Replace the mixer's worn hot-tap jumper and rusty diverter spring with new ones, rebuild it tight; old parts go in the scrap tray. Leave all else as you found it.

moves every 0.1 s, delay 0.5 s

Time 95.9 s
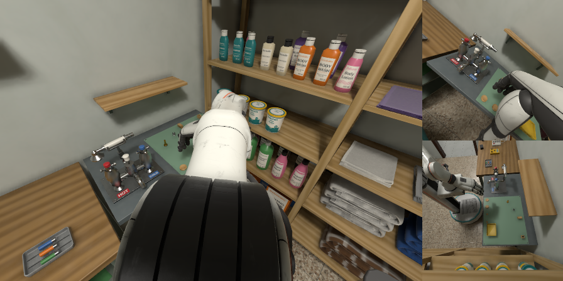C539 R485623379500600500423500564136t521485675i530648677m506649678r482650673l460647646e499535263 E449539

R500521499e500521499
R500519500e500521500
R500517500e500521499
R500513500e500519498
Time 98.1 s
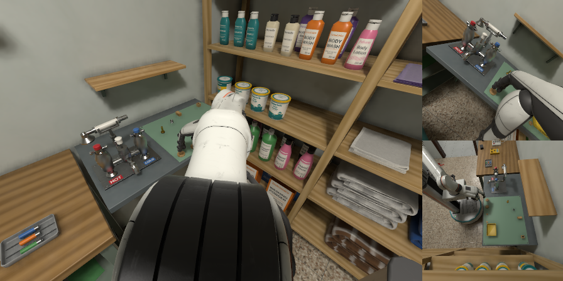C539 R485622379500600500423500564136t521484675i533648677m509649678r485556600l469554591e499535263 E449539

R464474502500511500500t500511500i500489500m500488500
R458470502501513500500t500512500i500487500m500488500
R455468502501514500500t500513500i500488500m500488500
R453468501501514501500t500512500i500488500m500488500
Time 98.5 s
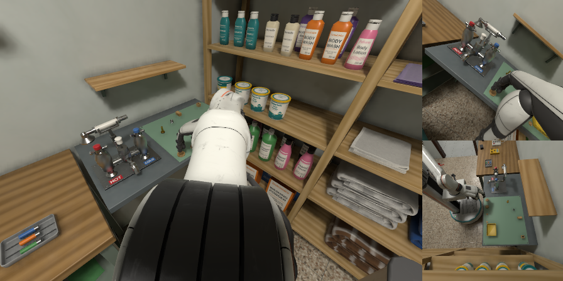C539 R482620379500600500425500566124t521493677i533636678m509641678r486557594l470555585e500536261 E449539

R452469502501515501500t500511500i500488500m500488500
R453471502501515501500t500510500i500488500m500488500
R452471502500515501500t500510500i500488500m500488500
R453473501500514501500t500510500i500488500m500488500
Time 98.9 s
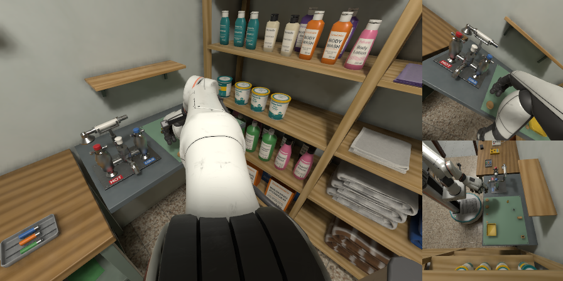C539 R465608380501600500439501579094t522508677i534620678m509625678r486557594l470555585e505537256 E449539

R452475502500515501500t500510500i500490500m500488500
R451477502500516501500t500510500i500495500m500489500
R450481502501515501500t500510500i500497500m500495500
R455491502501514501500t500504499i500496499m500497499
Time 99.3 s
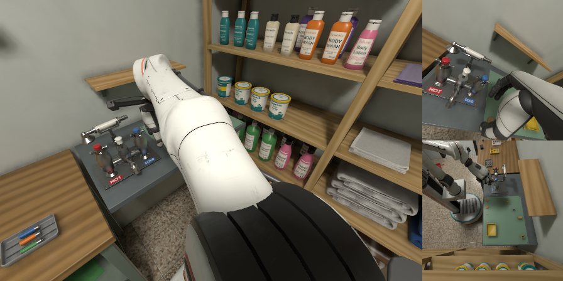C539 R444595381501600500459501591065t521521677i534605678m509609678r486557594l470555585e510536263 E449539

R463501501500512501500t502521495i499488497m500489496r500500497l500501497
R479510501499507500500t500503500i500501500m500499500r501500500l501500500
R491513500t501512498i499496499m500495499r500500499l500500499
R498509500500500501500t499492502i501506501m500505502r500500502l500500502
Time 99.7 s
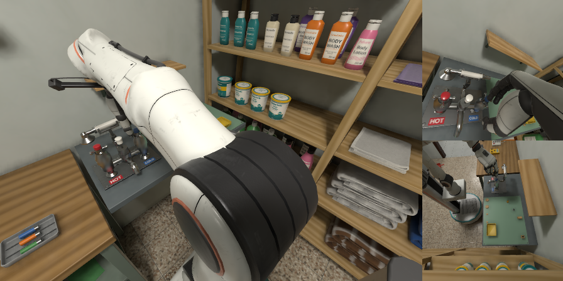C539 R423585382500600500481500598041t522534677i533596678m509596678r486557594l470555585e504534276 E449539

Ri501504501l500500501
Rt499492502
hold
hold
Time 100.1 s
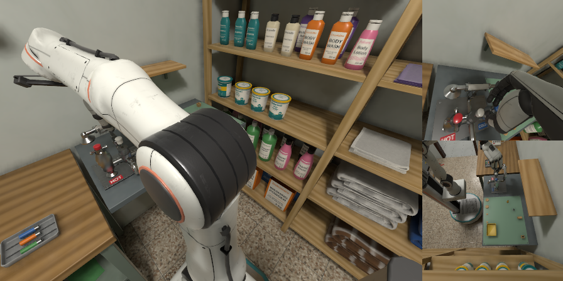C539 R412588382501600500493500600026t522544675i533591677m509591677r486557593l470555584e497534283 E449539

hold
hold
hold
hold
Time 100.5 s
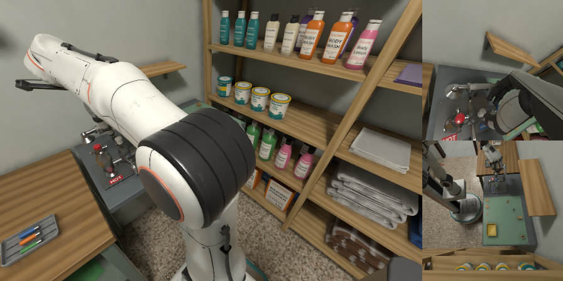C539 R412588382500600500493500600035t521538677i534595678m509594678r486557594l470555585e497534283 E449539

R502499500
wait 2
R501501500
R502507500
R502515499500501500500
R502524499
R502529499
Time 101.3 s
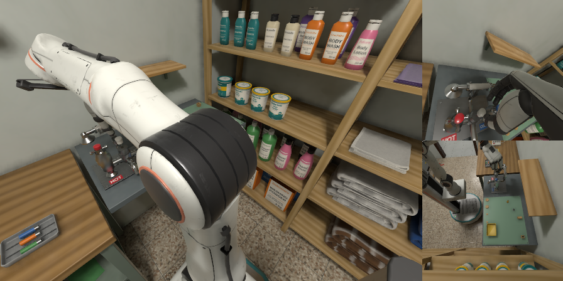C539 R412588382500600500493500600035t521538677i534595678m509594678r486557594l470555585e497534283 E449539

R502523500
R501512500
R501505499
hold
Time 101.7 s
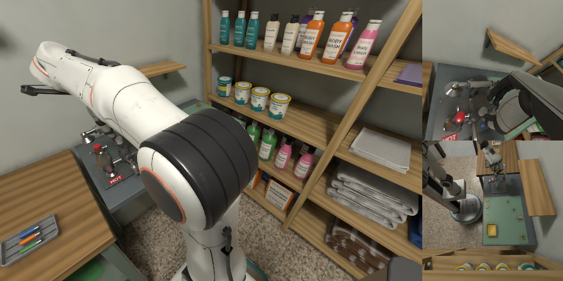C539 R412595382500600500494500600035t521538677i534595678m509594678r486557594l470555585e497534282 E449539

hold
Rt500504500i500497500m500498500
R501499500t500506500i500495500m500496500
Ri500495500m500496500
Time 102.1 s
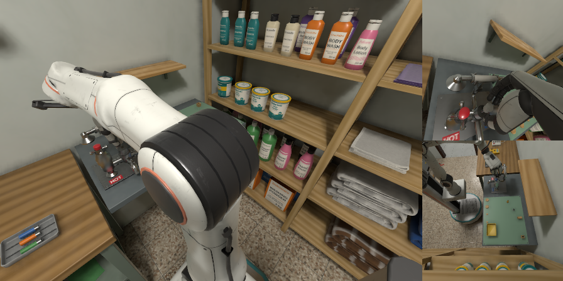C539 R413602382500600500494500600035t521538677i534595678m509594678r486557594l470555585e498534282 E449539

Rt500505500i500495500m500496500
Rt500504500i500495500m500496500
Rt500504500i500495500m500496500
Rt500499500i499500500m500496500
Rm500496500
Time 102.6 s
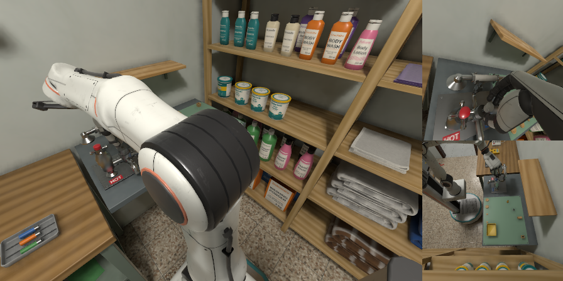C539 R413602382500600500494500600028t522542677i534591678m509591678r486557594l470555585e498534282 E449539

Rm500495500
Rm500495500
Rm500495500
Rt500502500i500499500m501500500
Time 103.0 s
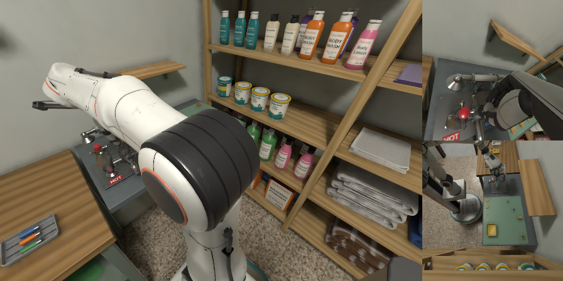C539 R413602382500600500494500600020t521545677i534587679m509586678r486557594l470555585e498534282 E449539

Rt501513497i500494498m500497498r500500498l501500498
Rt501519494i499491497m500494496r500500496l501501496
Rt502518494i499490497m499492496r500500496
Rt502520494i498488496m499491496r500500496l501501496
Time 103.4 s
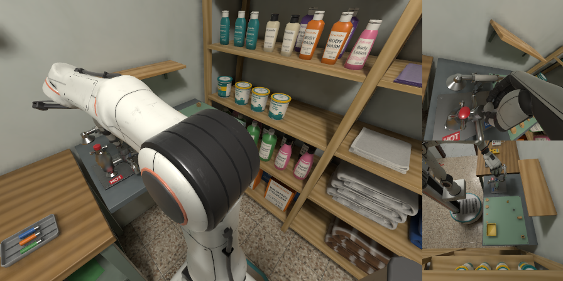C539 R413602382500600500494500600020t521544677i533588678m509581678r486557594l470555585e498534282 E449539

Rt503522492i497486495m499490495r500500496l501501496
Rt503523492i497485495m500492496r500500496
Rt503524492i497484495m500492497r500501496l500501497
Rt503525492i497483495r500501496l500501497
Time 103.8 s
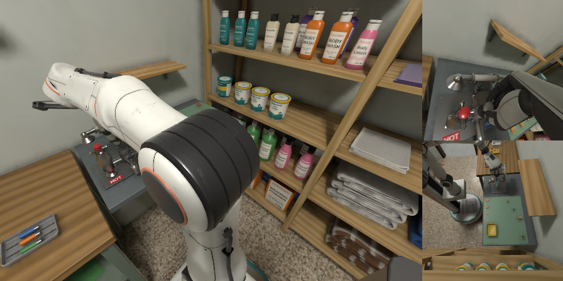C539 R413602382500600500494500600014t521548676i534587678m509579677r486557591l470556582e498534282 E449539

hold
R500498500i497483494r499501496l500501497
R500497500
hold
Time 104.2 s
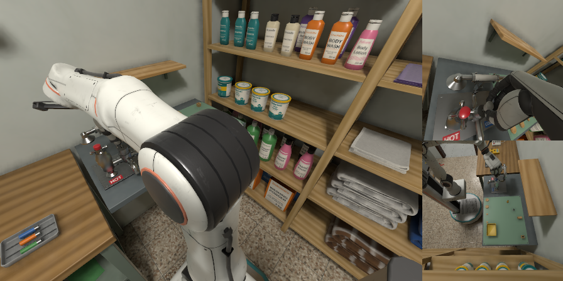C539 R413602382500600500494500600011t521549676i534587678m508576676r486557586l470557577e498534282 E449539

Rt503527490i497482494m499492496r500502499l500501499
Rt504530488i497480493m499490495
Rt504533487i496478492m499489494r500502499
R501498500t502517495i498489497m500495498r499500500
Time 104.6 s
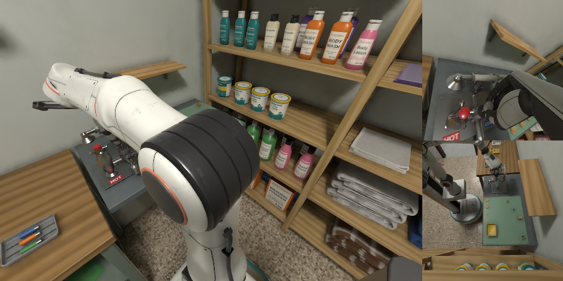C539 R413602382500600500494500600011t521549676i534588678m509576676r486558581l469559574e498534282 E449539

Rt500499500i499500500m501502501r500499500
Rt500498500i500501500m501503501
Rt500498500i500501499m500503500
Rt500498500i500501499m500504500
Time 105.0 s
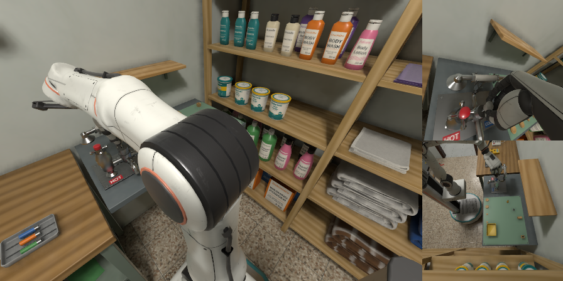C539 R413602382500600500494500600010t521550676i535587678m508574676r486560580l469560573e498534282 E449539

Rt500498500i500502500m500504500
Rt500492500i499508500m500516501r500499505l500499502
Rt500492500i499507500m500520501l501496505
Ri500503500m501513501l501497509
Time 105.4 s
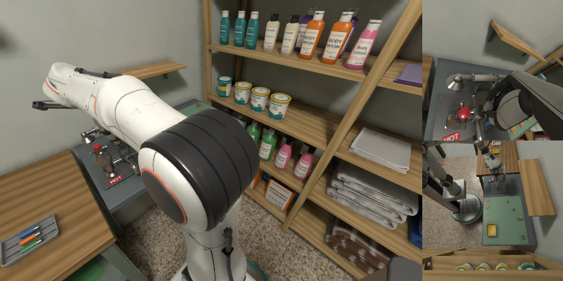C539 R413602382500600500494500600015t521547676i534590679m508576676r486559580l469560572e498534282 E449539

Rt500499500i500498500m501503501r500499508l500499505
Ri500498500l500500502
R501500499r500500506l501500502
Rr500500503l501500502
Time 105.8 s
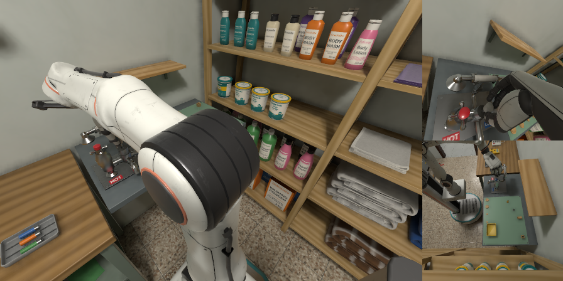C539 R412602382500600500494500600033t521540676i534596678m508591677r486558584l469558575e498534282 E449539

R501500500l500500502
Rl500500502
hold
hold
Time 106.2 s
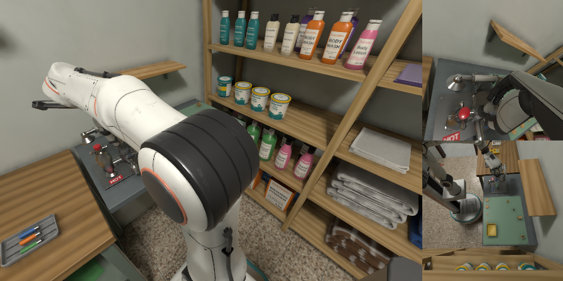C539 R413602382500600500494500600035t521539676i534595678m509595678r486557592l469556581e498534282 E449539

R499500499500499500500l501499501
R497500499500498500500
hold
R500499500
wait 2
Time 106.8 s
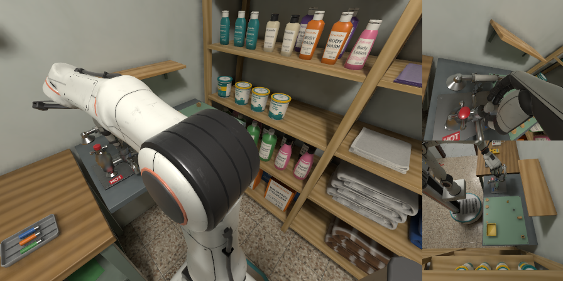C539 R413602382500600500494500600035t521539676i534595678m509595678r486557593l469556584e498534282 E449539

Rt500502500i500497500m500497500
Rt500504500i500495500m500495500
Ri500494500m500495500
Rt500503500i500494500m500495500
Rt500503500i500494500m500495500
Rt500503500i500494500m500495500
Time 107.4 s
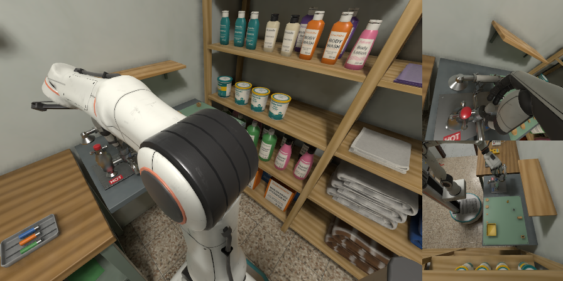C539 R412602382500600500492500600034t521539676i534594678m509594678r486557593l470555584e497534282 E449539

Rt500503500i500494500m500495500
Rt500499500i500497500m500498500
Rt501513496i499494497m499495497r500501499l500500499
Rt503527491i497488495m499489494r500500496l500500496
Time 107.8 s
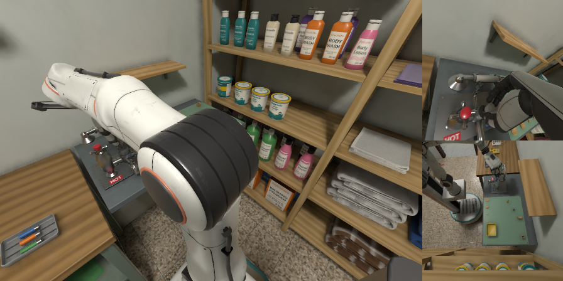C539 R412602382500600500492500600022t521543676i534586678m509587678r486557593l470555584e497534282 E449539

Rt504537486i497484493m499484492l501501496
Rm499485493r499500496l501501496
Ri497483493m499484493r499500496l501501496
Rr500500496
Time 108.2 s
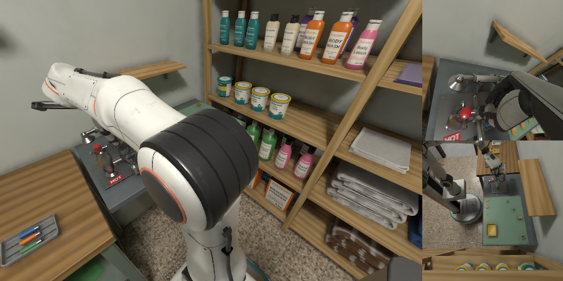C539 R412602382500600500492500600018t521544676i534582678m509584678r486557593l470555584e497534282 E449539

Rr500501496l500501497
Rr500501496l500501497
hold
R501498500r500501497l500501497
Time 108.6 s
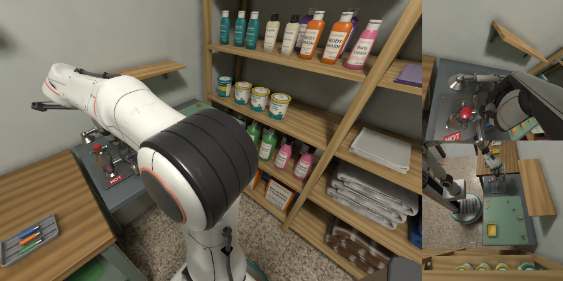C539 R412602382500600500492500600014t521547675i534582677m508583677r486557588l470557579e497534282 E449539

R501497500
Rr500502498l500501498
hold
Rr499502498l500501499
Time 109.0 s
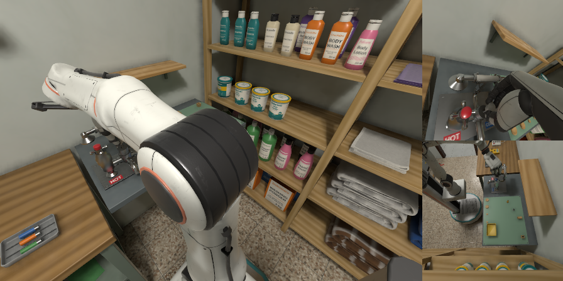C539 R412602382500600500492500600014t521547675i534582677m508583677r486558583l470558575e497534282 E449539

hold
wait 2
R501496500
R501494500
R501492500
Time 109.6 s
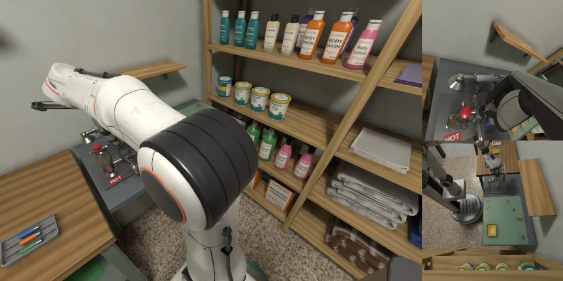C539 R412602382500600500492500600014t521547675i534582677m508583677r486560579l469560572e497534282 E449539

R501495500
R500496500
hold
hold
hold
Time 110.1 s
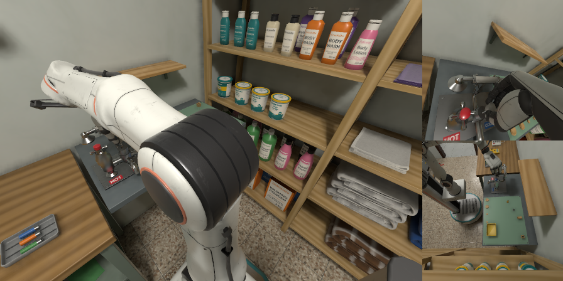C539 R412600382500600500492500600013t521548675i534582677m508583677r486560579l469560572e498534282 E449539

hold
hold
R501500499
hold
hold
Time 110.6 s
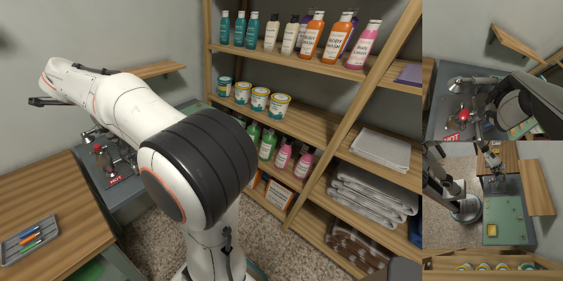C539 R412599382500600500492500600013t521548675i534582677m508583677r486560579l469560572e497534282 E449539

R501500500
hold
R501499500t504530489i496484494m500485493r500501500
R501493500t503527491i496486495m500487494
R502487501t503524492i497487496m500488495
R508483508t503523493i497487496m499489495
R515482518t503522493i497488496
R523485529t502521494m499490496
R529489536i497489496
R531496540t502520494i498489496m500491496
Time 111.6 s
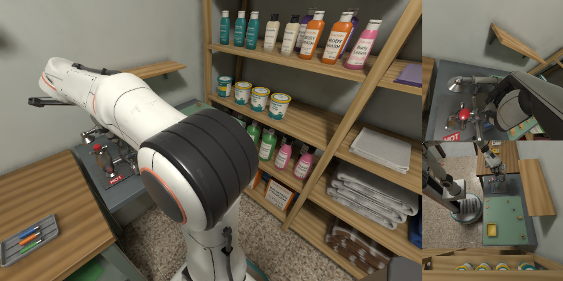C539 R412598382500600500492500600014t521547676i534582678m509583677r486561580l469560572e498534282 E449539

R532503540
R531514538
R529521535i498490496
R525531530t502519494
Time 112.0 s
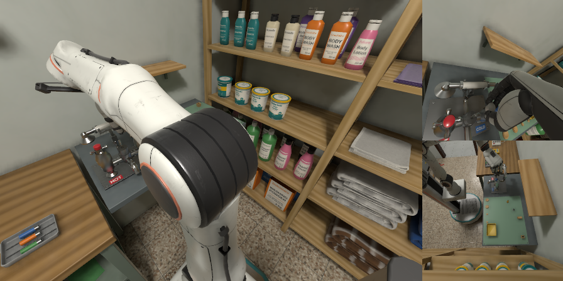C539 R419591392500600500492500600015t521547676i533582678m508583677r486561580l469560572e497534284 E449539

R520538525
R515544518
R512548513
R508549508
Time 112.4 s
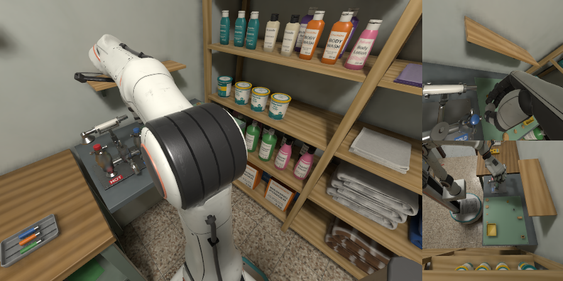C539 R432594409500600499492501600015t521547676i534582678m509583677r486561580l469560572e495535290 E449539

R504549504
R501541501
R500530499
R500519498
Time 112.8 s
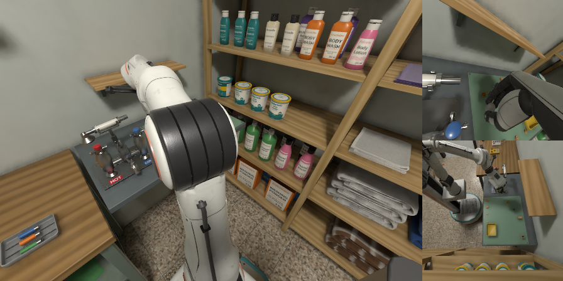C539 R441611419500600499492501600015t521547676i534582678m509583677r486561580l469560572e494536295 E449539

R500511498
hold
hold
R500500499
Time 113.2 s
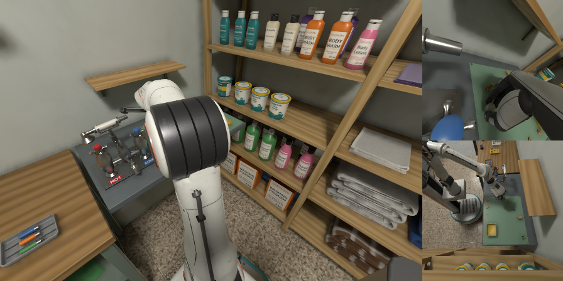C539 R442630421500600500492500600015t521547676i534582678m509583677r486561580l469560572e492537300 E449539

hold
hold
hold
R501501499t501510497i499495498m500496498
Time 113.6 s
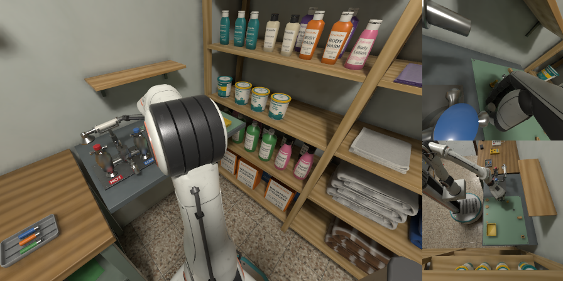C539 R442635421500600500492500600014t521547676i534582678m509583677r486561580l469560572e492537300 E449539

Rt500499500i500499500m500499500
Ri500501500m500501500
R500500499t500498500i500502500m500501500
Rt500498500i500503500m500503500
Rt500497500i500503500m500503500
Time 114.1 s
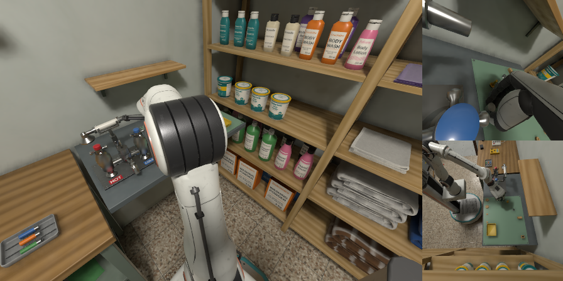C539 R442635421500600500492500600014t521547676i534582678m509583677r486561580l469560572e492537300 E449539

Rt500494500i500508500m500507500r500497504l501498504
Rt500496500m500507500r500495505l500498504
Rt500498500r500498508l501497508
R501497500t501501500i499502500m500501500r500499505l500499505
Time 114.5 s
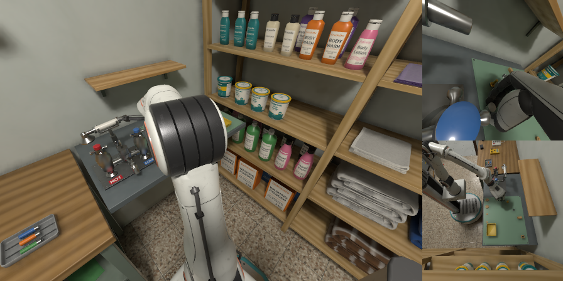C539 R442635421500600500492500600018t521544676i534584678m509585677r486561580l469560572e492537300 E449539

R501491500r500500504l501500504
R501483499r500500503l501500502
R500472499r500500503l501500502
R499463498r500500503l500500502
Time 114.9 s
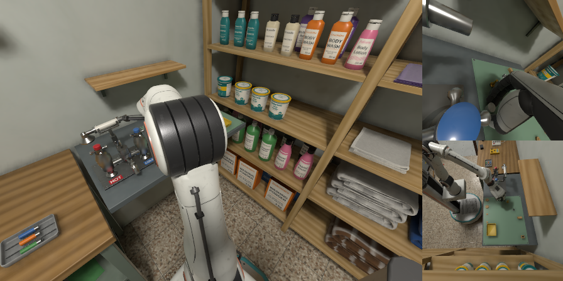C539 R442635421500600500492500600031t521539676i534591678m509592677r486557584l469558576e492537300 E449539

R496453495r500500503l500500502
R493448491
R488447485500501500500l501499501
R484450479501501500500r500500501l501499501
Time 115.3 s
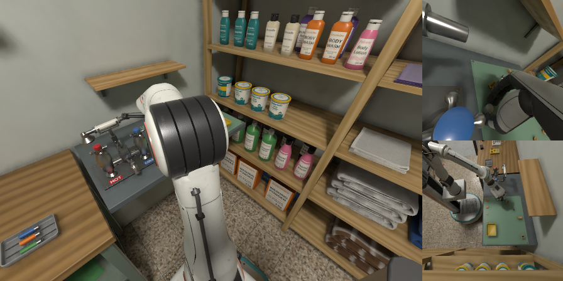C539 R442630421500600500492500600031t521540676i533593678m509592677r486557590l469557581e493537298 E449539

R479455474501501500500
R475460469501501500500
R470468464501501500500
R468473461501502500500
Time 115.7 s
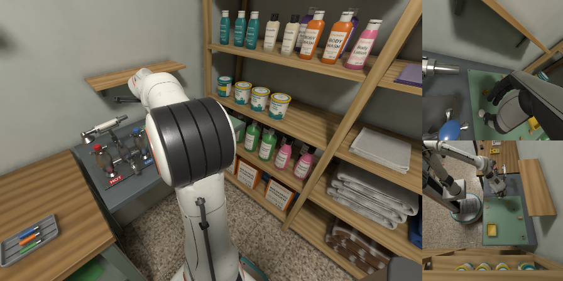C539 R440610418500600501492499600031t522540676i533593678m509592677r486557593l469557583e494535293 E449539

R467480459501502500500
R465485457501502500500
R464492456501501500500
R464496456501501500500
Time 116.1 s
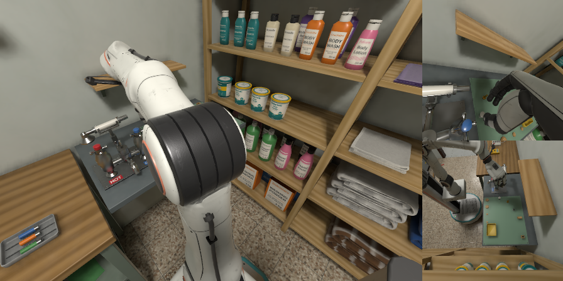C539 R430591407500600503495497600031t522540676i533593678m509592677r486557594l470556584e496534286 E449539

R465502457501502500500
R468506460
R476509470500501500500
R486510483
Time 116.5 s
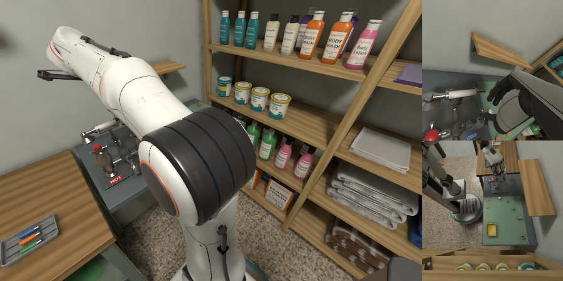C539 R415583389500600507498493600031t522540676i533593678m509592677r486557594l470556584e497534283 E449539

R494508493
hold
R501499500
hold
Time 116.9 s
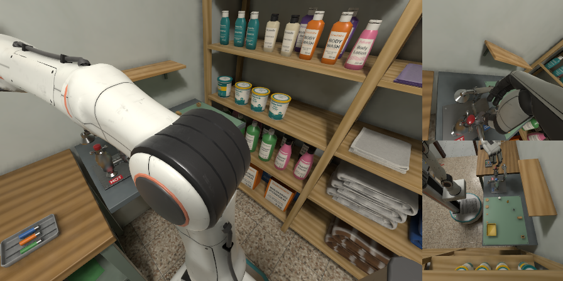C539 R401584372500600509500491600031t522540676i533593678m509592677r486557594l470556584e495534282 E449539

hold
hold
hold
R500508500
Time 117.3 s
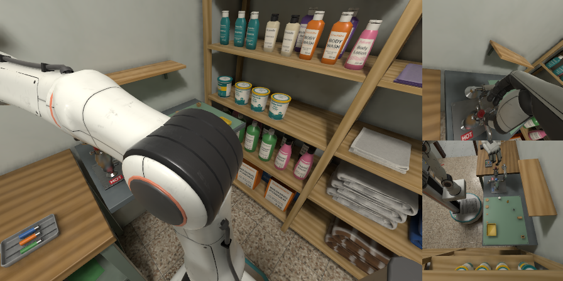C539 R398586369500600509501491600031t522540676i533593678m509592677r486557594l470556584e494534283 E449539

R500517500
R500526500
R500529499
R501524499
R501514500
